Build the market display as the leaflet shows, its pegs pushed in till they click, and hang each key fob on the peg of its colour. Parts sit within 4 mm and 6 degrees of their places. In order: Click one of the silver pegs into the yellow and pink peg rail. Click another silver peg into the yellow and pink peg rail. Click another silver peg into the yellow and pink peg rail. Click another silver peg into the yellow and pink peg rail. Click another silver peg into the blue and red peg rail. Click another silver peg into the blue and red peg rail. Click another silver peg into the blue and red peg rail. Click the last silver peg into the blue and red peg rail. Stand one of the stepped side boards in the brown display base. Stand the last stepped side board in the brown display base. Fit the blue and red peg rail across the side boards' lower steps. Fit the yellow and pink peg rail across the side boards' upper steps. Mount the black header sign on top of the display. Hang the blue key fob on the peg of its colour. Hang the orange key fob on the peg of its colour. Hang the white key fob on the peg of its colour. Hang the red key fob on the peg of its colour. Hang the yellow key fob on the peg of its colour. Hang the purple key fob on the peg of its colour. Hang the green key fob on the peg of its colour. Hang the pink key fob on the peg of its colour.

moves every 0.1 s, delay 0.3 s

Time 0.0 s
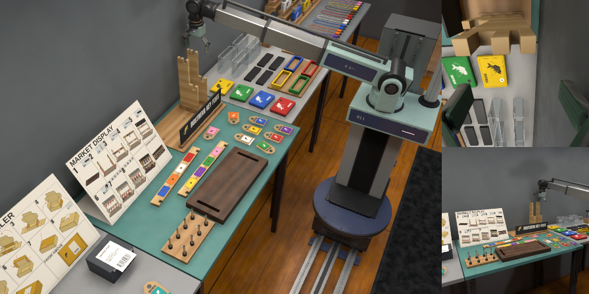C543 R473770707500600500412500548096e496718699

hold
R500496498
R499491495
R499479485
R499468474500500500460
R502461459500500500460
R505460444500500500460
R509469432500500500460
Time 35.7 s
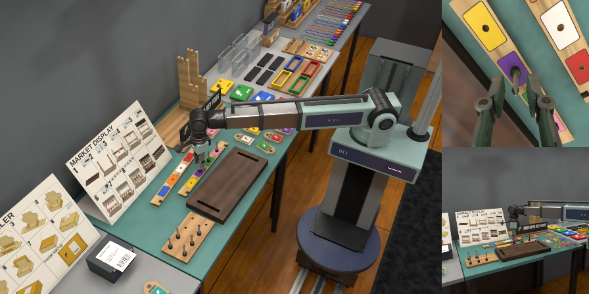C543 R480818566499600500448500586026e506762568

R502478428500500499500
R502484423
R502488421
R502492420
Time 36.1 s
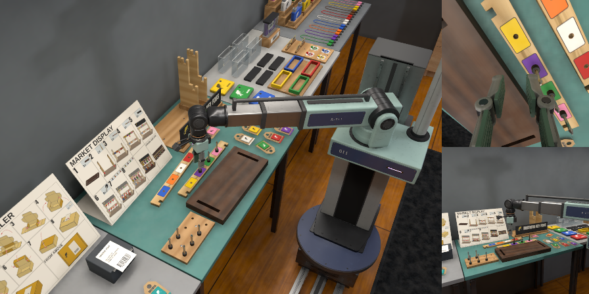C543 R480806552499600500448499586026e506751559

R503495420500500500500
R503498420
R503503420
R503509422
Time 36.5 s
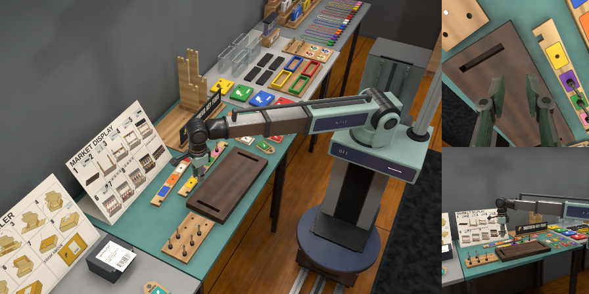C543 R481802528499600500448500586026e505747538

R502516428
R502521438
R502521454
R502518469
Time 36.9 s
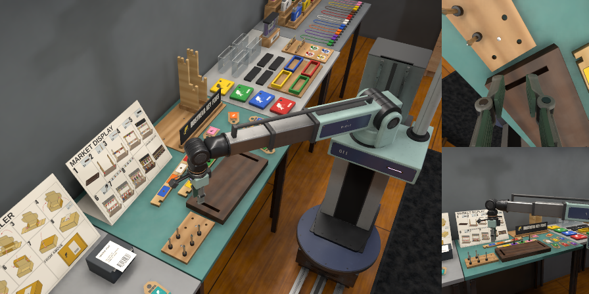C543 R482803503499600501448499586026e505747516

R501513482
R501510490
hold
hold
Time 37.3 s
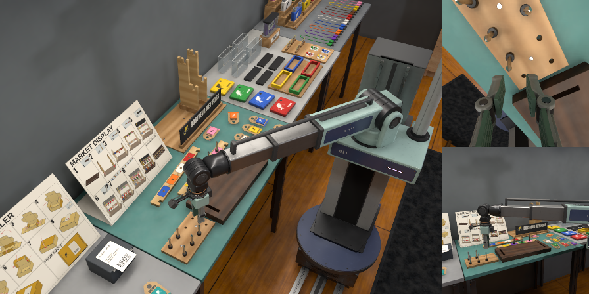C543 R482809489499600500448499586026e505753501

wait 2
R500505500500500499500
R499511500
R499519500
R499525500499500499500
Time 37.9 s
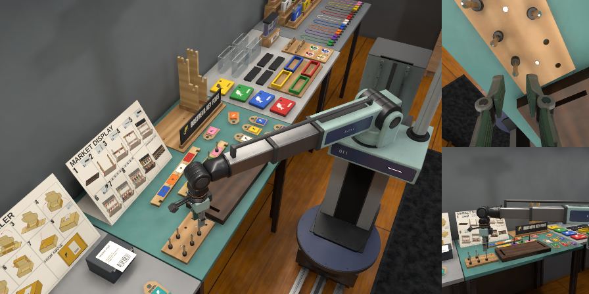C543 R482811487499600500448500586026e505755499

R500529500
R500530500
R500526500
R500520500
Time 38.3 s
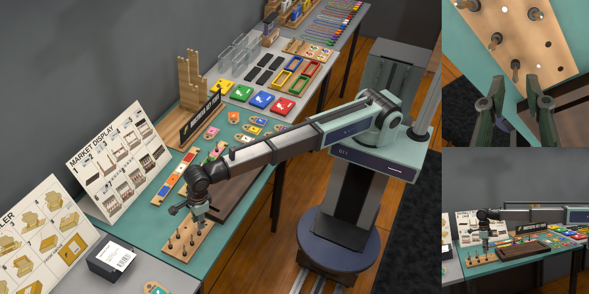C543 R482816487500600500448500586026e504759499

R500514501
R500508501
R500505500
hold
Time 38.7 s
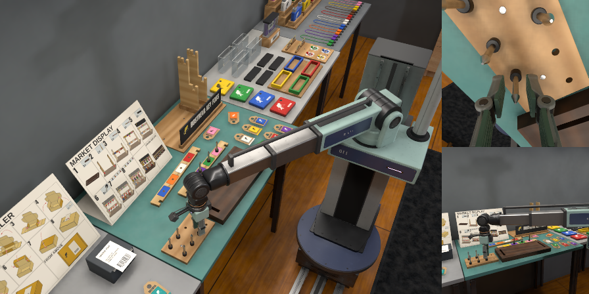C543 R482824487501600499448501586026e504766499

hold
R500500500500500500474
hold
hold
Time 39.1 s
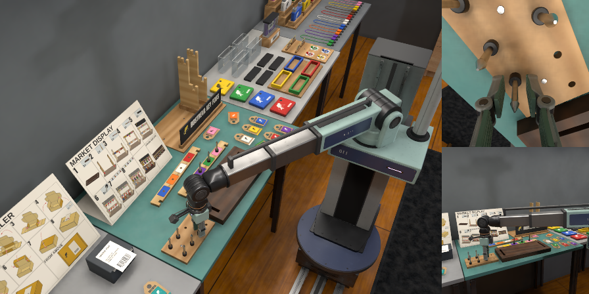C543 R482827487501600499448501586026e504768499

hold
hold
hold
hold
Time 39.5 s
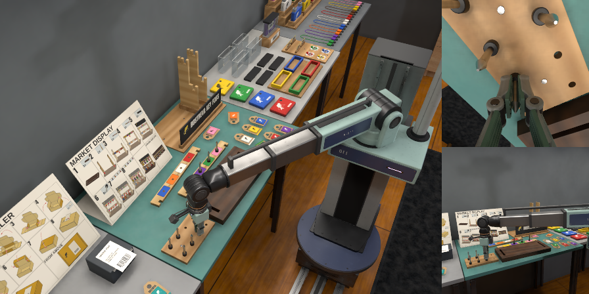C543 R482827487501600499448501586006e504768499

hold
R500494500
R500487502
R498478510
R495472521501501500500
R492472540
R489475557
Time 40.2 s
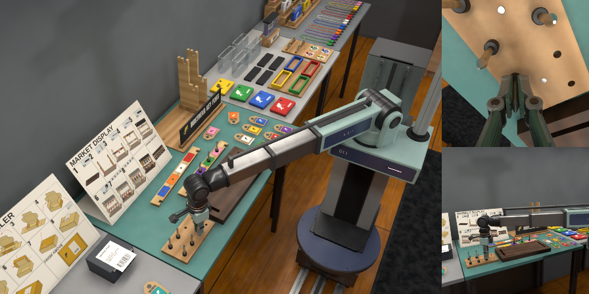C543 R482825487501600499448501586006e504766500

R488482569500500500500
R488487575
R488493577
R488498578
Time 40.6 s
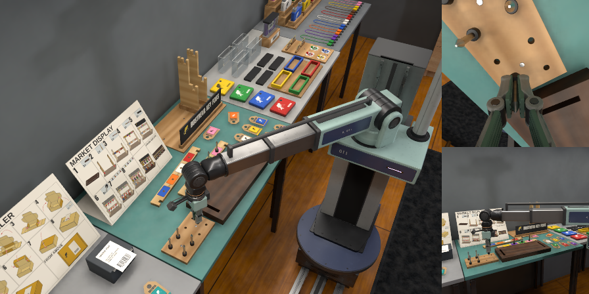C543 R480817496501600500449500586006e502760507

R488502579
R488507577
R489513570
R490518560
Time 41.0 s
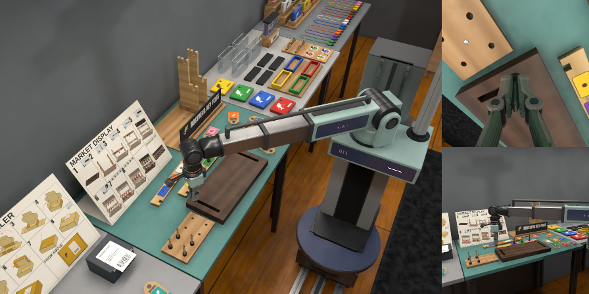C543 R476814520501600499449501586006e500757528

R493520545
R495519530
R497514517
R499510509
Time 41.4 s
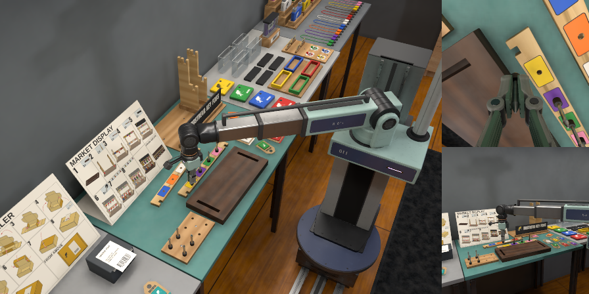C543 R473817542501600499449501586006e497760548

R499506504
R500503501
hold
hold
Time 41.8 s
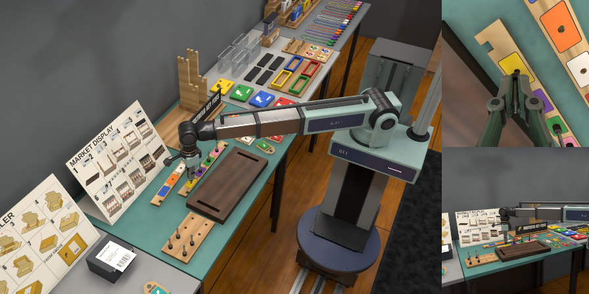C543 R471822550501600500449501586006e496764554

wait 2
R500501500500500501500
R500502500
R500504500
R500505500
R500506499
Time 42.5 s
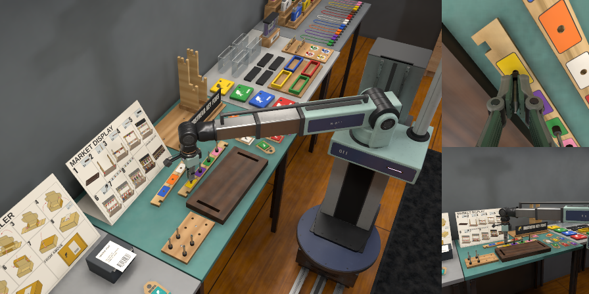C543 R471823551500600500449500586006e496765554

R500506500
R500507500
R500509500
R500510500
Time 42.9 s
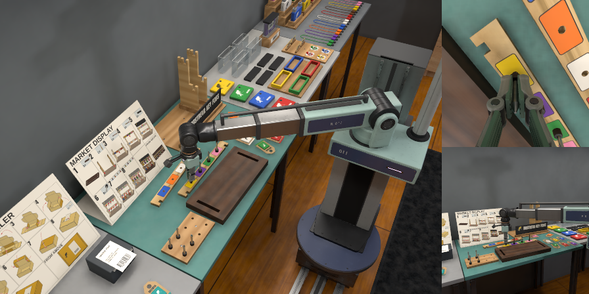C543 R471824551500600500449500586006e496766554

R500511499
R500512499
R500513499
R500514499
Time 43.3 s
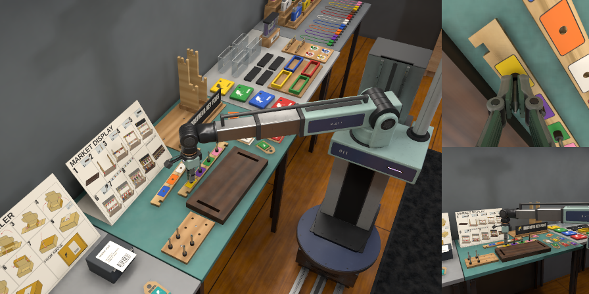C543 R471825551499600500449500586006e496767554

R500514499
hold
hold
R500505500
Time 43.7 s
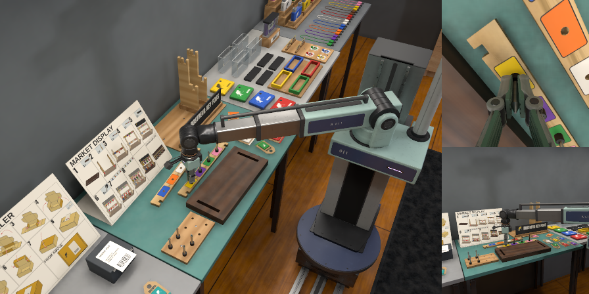C543 R471827551499600500449500586006e496768554

R500500500
R500499500
R500498500500500500520
hold
hold
